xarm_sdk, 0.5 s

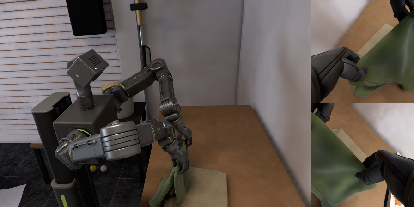R 431 -75 212, -22 0 -98, 98 1 -22, 5, tips 16 35 103, 18 53 106, 4 51 105, -11 48 103, -23 48 92. L 441 77 213, -22 3 -98, -96 14 22, 1, tips 15 -37 102, 16 -52 106, 3 -49 105, -11 -45 103, -23 -45 92. Base. Camera 505 -850 888, -17 89 -43, 99 15 -8
right.set_servo_cartesian([430.8, -75.1, 212.2, -167.2, -0.1, 90.6])
right.set_gripper_position(50)
right.move_thumb(15.8, 34.6, 103.3)
right.move_index(17.6, 53.2, 105.6)
right.move_middle(3.9, 50.9, 104.8)
right.move_ring(-11.0, 48.3, 103.1)
right.move_little(-23.3, 47.5, 92.1)
left.set_servo_cartesian([441.3, 77.3, 212.6, 167.3, 0.0, -98.6])
left.set_gripper_position(13)
left.move_thumb(15.0, -37.0, 101.8)
left.move_index(16.2, -52.3, 105.9)
left.move_middle(2.7, -49.4, 105.0)
left.move_ring(-10.8, -44.7, 102.8)
left.move_little(-23.5, -45.5, 92.0)
base.move(0.0, 0.0, 0.0)

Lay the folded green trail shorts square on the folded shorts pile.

right.set_servo_cartesian([446.0, -77.4, 198.0, -165.0, -0.3, 90.6])
right.set_gripper_position(0)
right.move_thumb(16.6, 58.9, 90.5)
right.move_index(16.9, 36.2, 99.3)
right.move_middle(3.8, 44.3, 102.0)
right.move_ring(-10.7, 47.1, 102.3)
right.move_little(-23.3, 47.4, 92.1)
left.set_servo_cartesian([456.8, 74.6, 198.2, 165.1, -0.2, -98.5])
left.set_gripper_position(0)
left.move_thumb(16.1, -56.6, 91.1)
left.move_index(16.9, -34.7, 98.6)
left.move_middle(3.6, -41.5, 101.2)
left.move_ring(-10.4, -44.0, 101.8)
left.move_little(-23.5, -45.4, 92.0)
base.move(0.1, 0.0, 0.0)
